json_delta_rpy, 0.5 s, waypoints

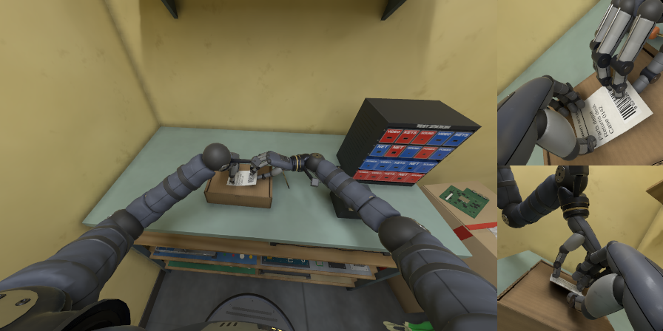R 542 30 104, -17 76 -63, -1 63 77, 19, tips 15 29 124, 21 63 125, 4 63 126, -12 64 122, -27 66 109. L 541 115 89, 1 0 -100, -100 -1 -1, 44, tips 15 -17 124, 21 -76 125, 4 -77 125, -12 -77 121, -28 -79 109. Base. Head 7 46. Camera 129 10 576, 69 8 -72, 12 -99 0

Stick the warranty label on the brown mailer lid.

{"right": {"position": {"x": -19.1, "y": -81.6, "z": 39.8}, "rotation": {"roll": 0.0, "pitch": 0.1, "yaw": 0.0}, "thumb": {"thumb_x": -0.1, "thumb_y": 0.5, "thumb_z": -0.1}, "index": {"index_x": -0.1, "index_y": 0.4, "index_z": 0.0}, "middle": {"middle_x": 0.0, "middle_y": 0.1, "middle_z": 0.0}, "ring": {"ring_x": 0.0, "ring_y": -0.9, "ring_z": -0.8}, "little": {"little_x": -0.3, "little_y": -0.7, "little_z": 0.0}}, "left": {"position": {"x": 0.0, "y": 1.1, "z": 5.8}, "rotation": {"roll": 0.2, "pitch": 0.6, "yaw": 0.1}, "grip": 0.47, "thumb": {"thumb_x": 0.1, "thumb_y": 0.1, "thumb_z": 0.0}, "index": {"index_x": -0.6, "index_y": -1.6, "index_z": 0.5}, "middle": {"middle_x": -0.9, "middle_y": 0.0, "middle_z": 0.0}, "ring": {"ring_x": 0.0, "ring_y": 0.2, "ring_z": 0.0}, "little": {"little_x": 0.0, "little_y": 0.2, "little_z": 0.0}}}
